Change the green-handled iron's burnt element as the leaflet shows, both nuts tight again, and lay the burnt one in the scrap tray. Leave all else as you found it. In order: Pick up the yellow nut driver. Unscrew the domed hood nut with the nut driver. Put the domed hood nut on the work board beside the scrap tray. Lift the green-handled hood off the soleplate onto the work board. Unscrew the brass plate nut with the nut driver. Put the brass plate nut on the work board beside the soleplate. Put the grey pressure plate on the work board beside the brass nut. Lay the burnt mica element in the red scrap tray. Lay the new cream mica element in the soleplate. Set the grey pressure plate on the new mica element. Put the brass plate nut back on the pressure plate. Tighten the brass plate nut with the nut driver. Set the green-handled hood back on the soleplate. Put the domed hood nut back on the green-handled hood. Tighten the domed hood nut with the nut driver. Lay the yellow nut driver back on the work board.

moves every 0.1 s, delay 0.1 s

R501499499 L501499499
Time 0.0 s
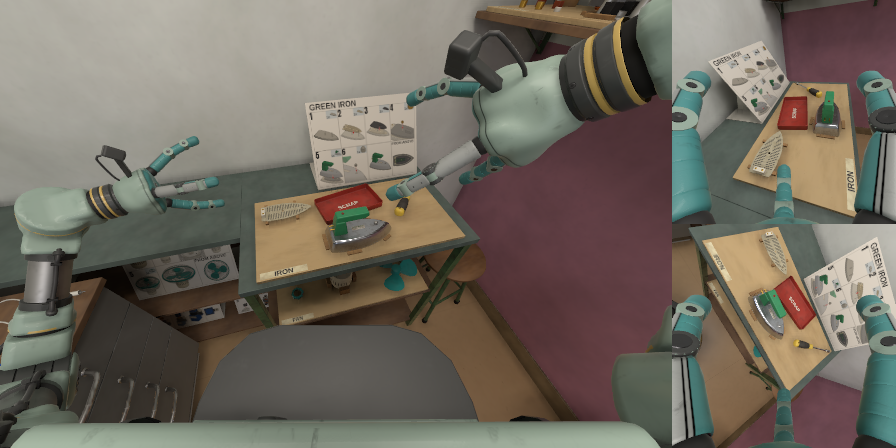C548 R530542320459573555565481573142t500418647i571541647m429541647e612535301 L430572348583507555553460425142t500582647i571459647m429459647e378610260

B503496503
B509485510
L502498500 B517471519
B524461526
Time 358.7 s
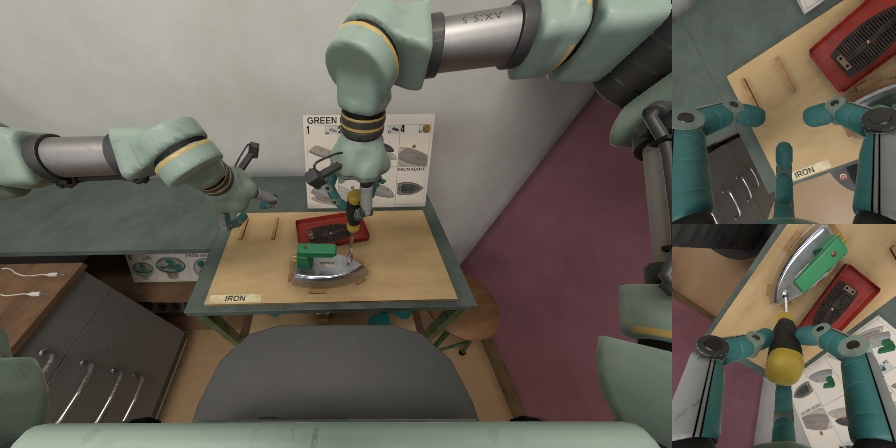C548 R507574328501600502477498597025t500481645i519510645m481510646e575509311 L449591345502588548600497501040t500528632i524486633m476486633e380537298

R501498499500500500500t502518491m536486475
Rt502518491
Rt502517491
R501499498t502517491
Rt502517491m535487476
R500499498t502517491
Rt502518491m536486475
Rt502518491
Rt502518491
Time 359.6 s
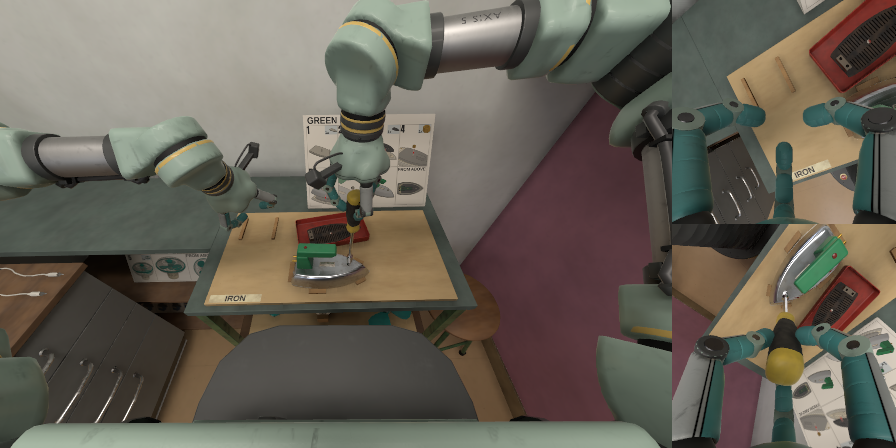C548 R507575327501600502476499597025t500481645i519510645m481510646e575509311 L449591345502588548600497501040t500528632i524486633m476486633e380537298

Rt502517491
Rt502517491
R501499498t502517491
R501501498t502517491
R500503498t502518491
R500505499t502518491
R500505499500503500500t502518491
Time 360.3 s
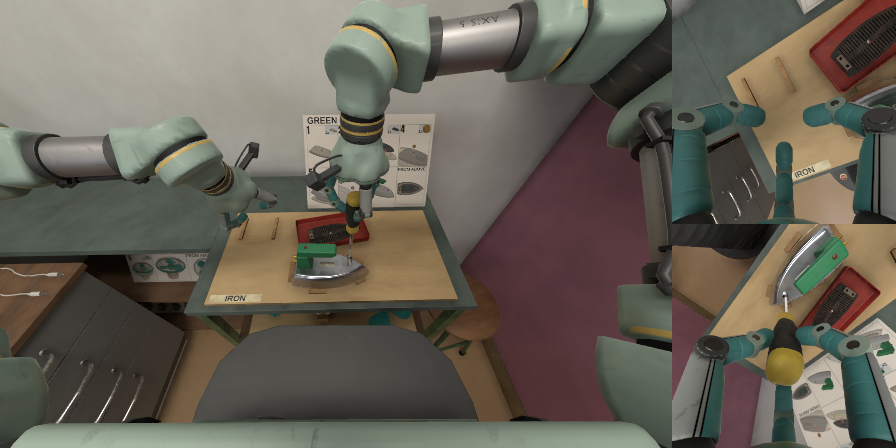C548 R507576327501600502476498597025t500481645i519510645m481510646e575509311 L449591345502588548600497501040t500528632i524486633m476486633e380537298

R500503499500522500500t502517491
R500500498500544500500t502517491
R499500498500559500500t502517491
R498500499500564500500t502517491
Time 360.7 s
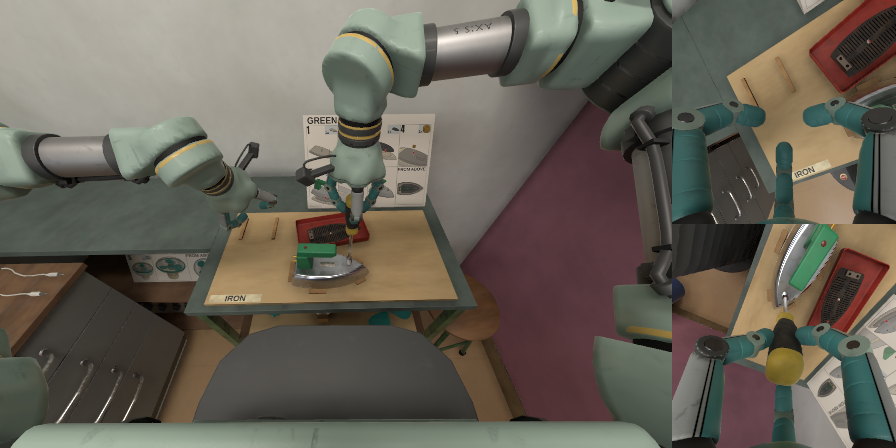C548 R507577327502600501511499599025t500481645i519510645m481510646e575510312 L449591345502588548600497501040t500528632i524486633m476486633e380537298

R498499499500564500500t502518491
R498499499500564500500t502518491
R499499499500564500500t502518491
R500499499501565500500t502517491
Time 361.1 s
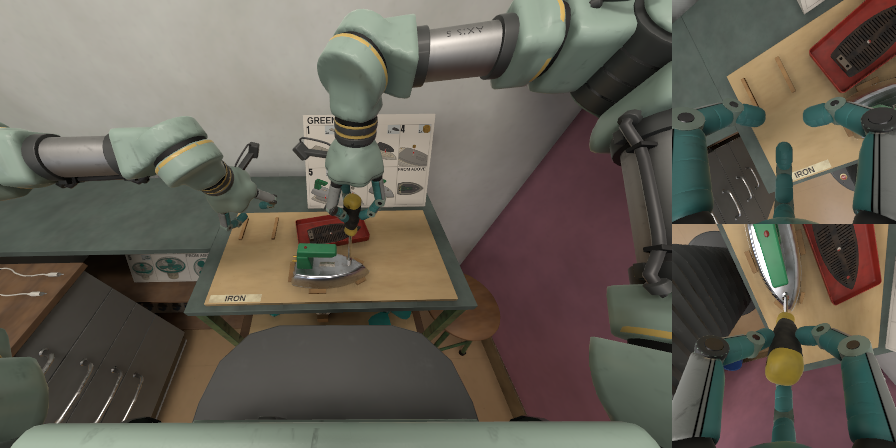C548 R506577327502600500580499560025t500481645i519510645m481510646e573512313 L449591345502588548600497501040t500528632i524486633m476486633e380537298

R501499500501565500500t502517491
R502499501500564500500t502517491
R502498502500564501500t502517491
R502498502500564500500t502517491
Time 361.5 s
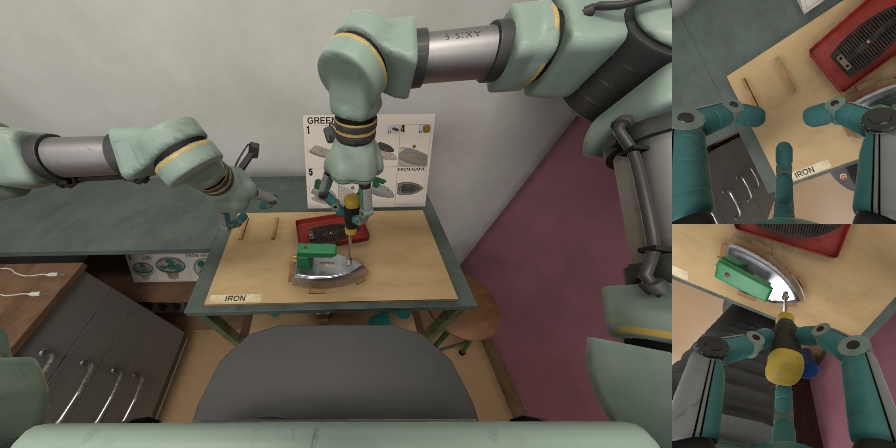C548 R506577328501600498598498482025t500481645i519510645m481510646e573514314 L449591345502588548600497501040t500528632i524486633m476486633e380537298

R502499502500564500500t502518491
R502499502500564500500t502518491
R502499501500565500500t502517491
R502499500500565500500t502517491
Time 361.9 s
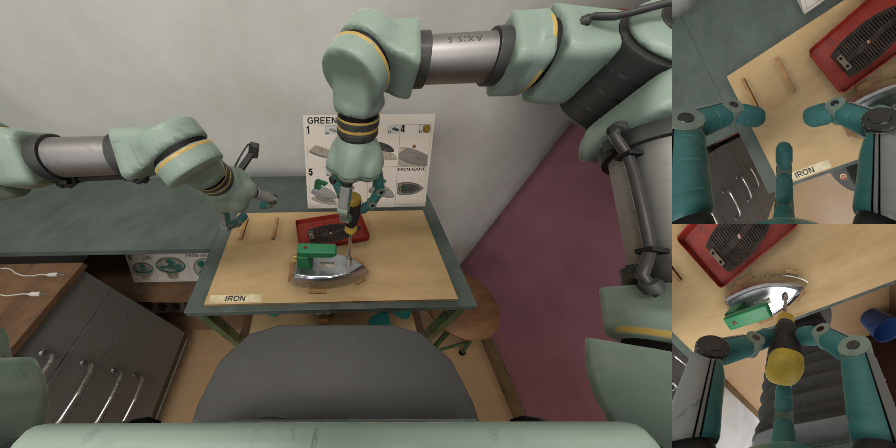C548 R506577329500600498554499416025t500481645i519510645m481510646e575516315 L449591345502588548600497501040t500528632i524486633m476486633e380537298

R502499499500564500500t502517491
R502500498500564500500t502517491
R503500497500564500500t502517491
R504500497500564500500t502518491
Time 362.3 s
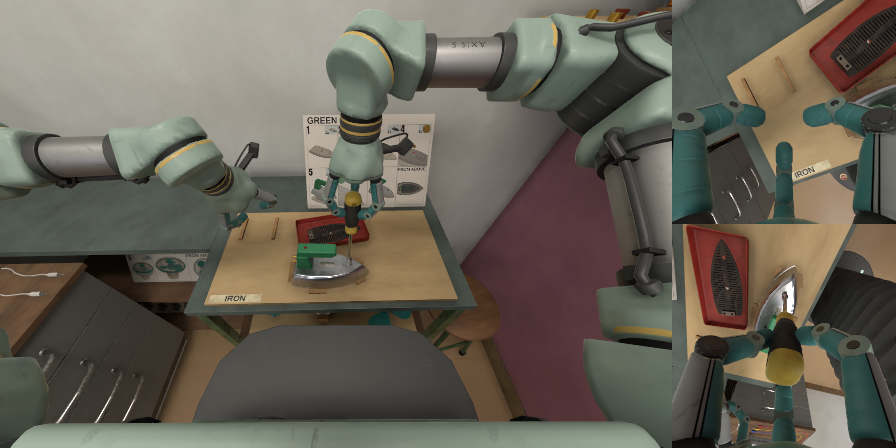C548 R506577329498600499475498403025t500481645i519510645m481510646e576519315 L449591345502588548600497501040t500528632i524486633m476486633e380537298

R504500497500564500500t502518491
R504501497500565500500t502518491
R503501497500565500500t502517491
R503500498500561500500t502517491
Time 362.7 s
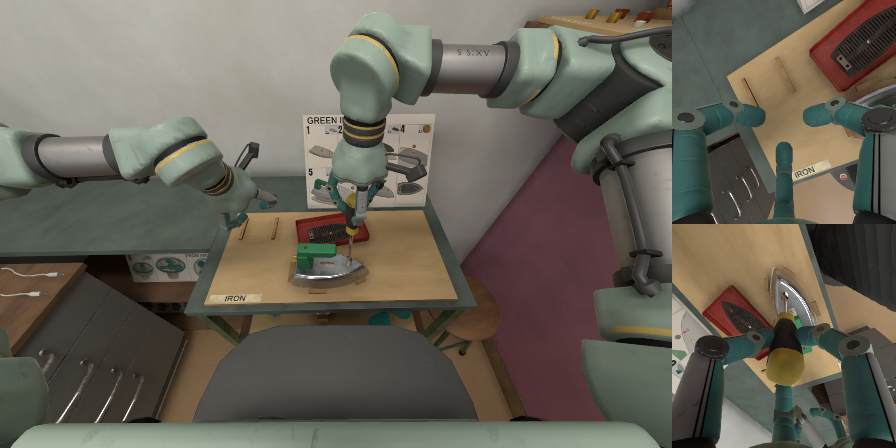C548 R507578329498600501412499453025t500481645i519510645m481510646e577521316 L449591345502588548600497501040t500528632i524486633m476486633e380537298

R502500498500541500500t502517491
R502499499500520500500t502517491
Rt502518491
Rt502518491i463486474
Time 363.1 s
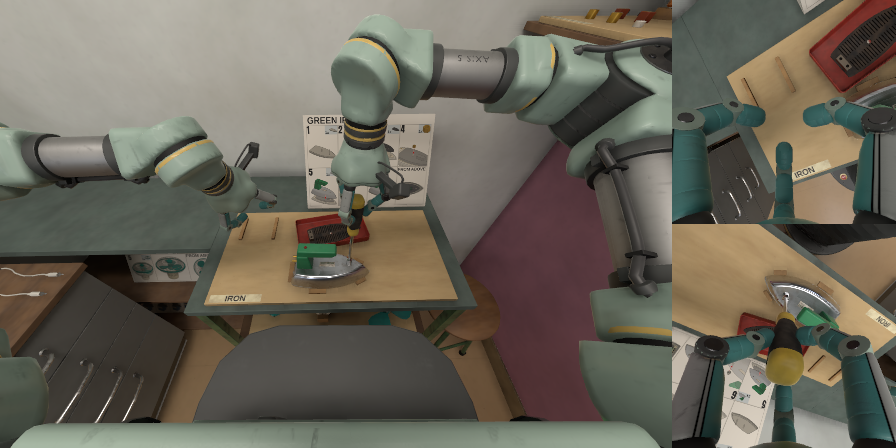C548 R508578329499600501400499498025t500481645i519510645m481510646e578524317 L449591345502588548600497501040t500528632i524486633m476486633e380537298

Rt502518491
R500499498t502517491
R499499498t502517491
R498499498t502517491
Rt502517491
Rt501513494i472487483m528489483
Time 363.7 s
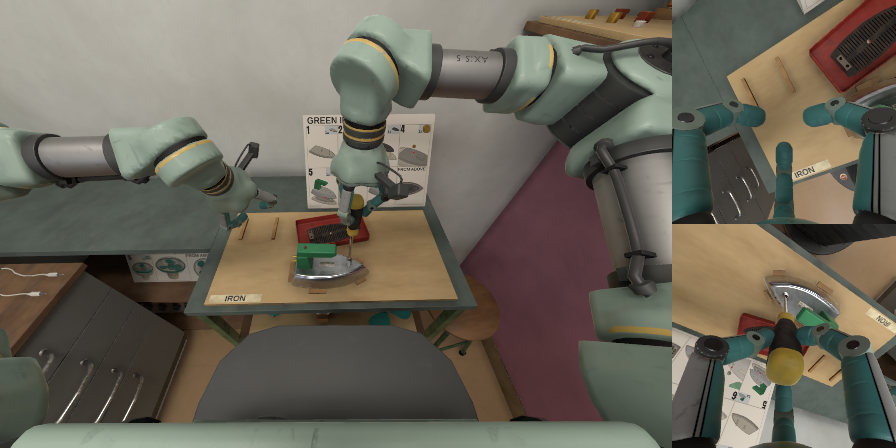C548 R507578328499600501400499498025t500481645i519511645m481510646e577524317 L449591345502588548600497501040t500528632i524486633m476486633e380537298

Rt500505498i489496496m511496496
Rt500499500i500501500m499500500
Rt500498500i501501500m498501500
Rt500497500i502502500m498501500
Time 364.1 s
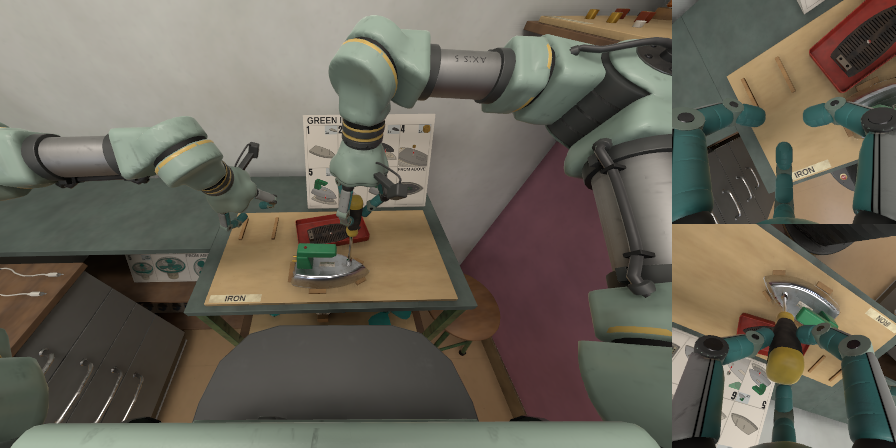C548 R507578328499600501400499498028t500480645i521511646m480511646e577524317 L449591345502588548600497501040t500528632i524486633m476486633e380537298

Rt500496500i502502500m498502500
Rt500494501i504503500m496503500
Rt500495501i503502500
Rt500496501
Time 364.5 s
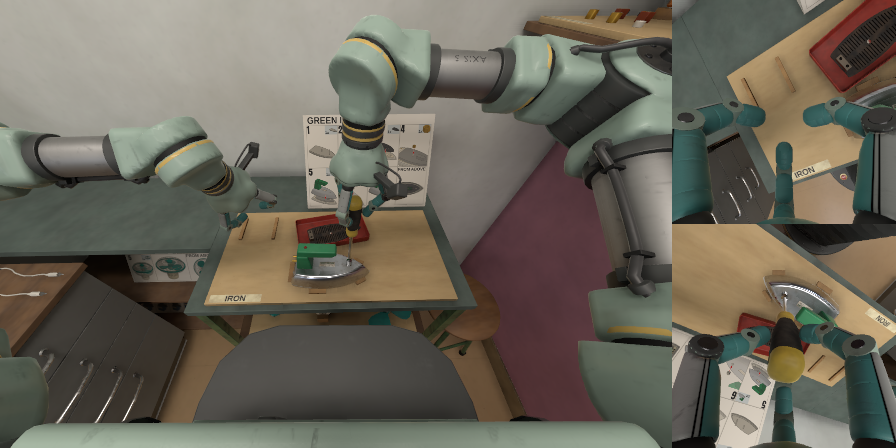C548 R507578328499600501400499498035t500475646i523513646m477513646e577524317 L449591345502588548600497501040t500528632i524486633m476486633e380537298

hold
hold
R500500499499500499500t500499500
R499500499499496499500
